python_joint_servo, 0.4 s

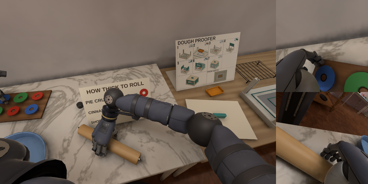R joints 61 -18 -92 65 -82 85 89, 276 202 28, 0 0 -100, -99 13 0, 71, tips 15 4 124, 21 90 125, 4 90 125, -12 91 122, -27 92 108. L joints 46 85 -89 44 95 -26 39, 315 865 30, 0 0 -100, -36 -93 0, 71, tips 15 -4 125, 24 -90 126, 6 -90 125, -10 -40 66, -22 -39 60. Torso joints 768. Base. Camera 123 25 614, 61 20 -77, 31 -95 0
right.servo_j([1.057, -0.318, -1.598, 1.139, -1.424, 1.483, 1.556])
right.gripper.move(0.071)
right.move_thumb(0.015, 0.004, 0.124)
right.move_index(0.021, 0.090, 0.125)
right.move_middle(0.004, 0.090, 0.125)
right.move_ring(-0.012, 0.091, 0.122)
right.move_little(-0.027, 0.092, 0.108)
left.servo_j([0.795, 1.491, -1.551, 0.770, 1.666, -0.445, 0.684])
left.gripper.move(0.071)
left.move_thumb(0.015, -0.004, 0.125)
left.move_index(0.024, -0.090, 0.126)
left.move_middle(0.006, -0.090, 0.125)
left.move_ring(-0.010, -0.040, 0.066)
left.move_little(-0.022, -0.039, 0.060)
torso.move(0.768)
base.move(0.000, 0.000, 0.000)

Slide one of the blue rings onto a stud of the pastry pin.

right.servo_j([1.054, -0.319, -1.600, 1.135, -1.426, 1.480, 1.552])
right.gripper.move(0.063)
right.move_thumb(0.015, 0.008, 0.124)
right.move_index(0.021, 0.085, 0.125)
right.move_middle(0.004, 0.085, 0.125)
right.move_ring(-0.012, 0.086, 0.122)
right.move_little(-0.027, 0.088, 0.109)
left.servo_j([0.792, 1.486, -1.551, 0.762, 1.673, -0.443, 0.679])
left.gripper.move(0.064)
left.move_thumb(0.015, -0.008, 0.125)
left.move_index(0.024, -0.087, 0.126)
left.move_middle(0.006, -0.086, 0.125)
left.move_ring(-0.010, -0.041, 0.066)
left.move_little(-0.021, -0.038, 0.060)
